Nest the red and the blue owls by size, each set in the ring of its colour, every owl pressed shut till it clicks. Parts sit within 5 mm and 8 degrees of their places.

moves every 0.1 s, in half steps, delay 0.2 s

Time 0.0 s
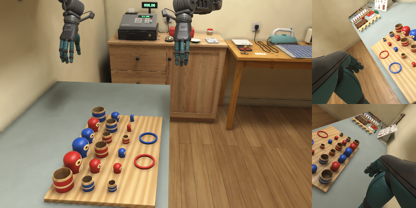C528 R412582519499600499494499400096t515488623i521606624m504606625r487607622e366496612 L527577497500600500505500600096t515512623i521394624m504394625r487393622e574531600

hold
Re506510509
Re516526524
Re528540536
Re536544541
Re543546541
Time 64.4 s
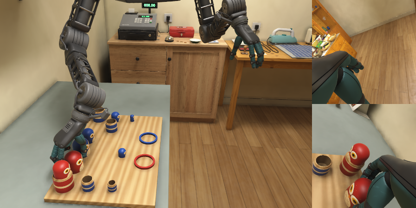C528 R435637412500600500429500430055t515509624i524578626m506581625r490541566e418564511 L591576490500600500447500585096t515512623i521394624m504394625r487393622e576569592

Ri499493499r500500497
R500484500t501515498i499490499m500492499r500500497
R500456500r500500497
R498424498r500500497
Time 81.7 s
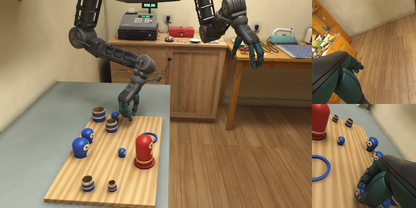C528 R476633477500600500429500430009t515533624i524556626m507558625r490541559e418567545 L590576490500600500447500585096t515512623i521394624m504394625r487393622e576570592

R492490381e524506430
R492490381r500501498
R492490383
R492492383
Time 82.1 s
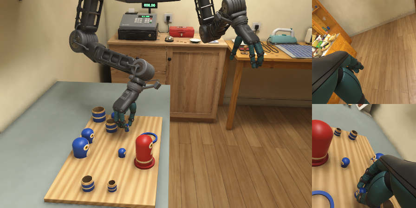C528 R475631454500600500429500430010t515533624i524556626m507558625r490542557e422569531 L591576490500600500447500585096t515512623i521394624m504394625r487393622e576569592

R492490383
R492490381
R492490383e533482419
R492490383e535478418
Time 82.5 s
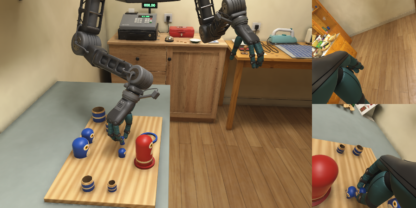C528 R473629430500600500429500430010t515533624i524556626m507558625r490542556e428569517 L591576490500600500447500585096t515512623i521394624m504394625r487393622e576569592

R492490383e539472419
R493494386
R495500388
R496510409
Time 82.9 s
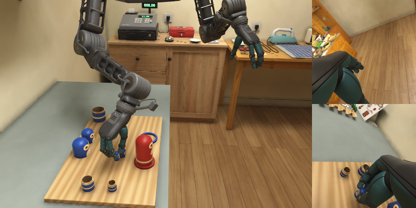C528 R471627406500600501429500430009t515533624i524556626m507558625r490542556e436565500 L591576490500600500447500585096t515512623i521394624m504394625r487393622e576569592

R497524442
R498528475
hold
R502504498
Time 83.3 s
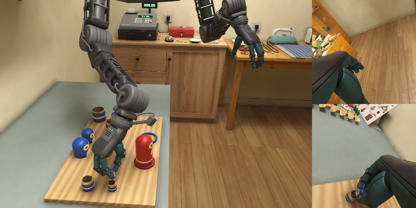C528 R470630390500600501429500430009t515533624i524556626m507558625r490542556e446557487 L591576490500600500447500585096t515512623i521394624m504394625r487393622e576569592

hold
hold
R498502498499500506500
R499506496500500510500
R501512496
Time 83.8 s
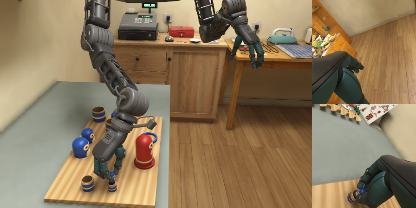C528 R470631390500600500429500430009t515533624i524556626m507558625r490542556e448557486 L591576490500600500447500585096t515512623i521394624m504394625r487393622e576569592

R500518498
R498524502
R500524502
R502514500
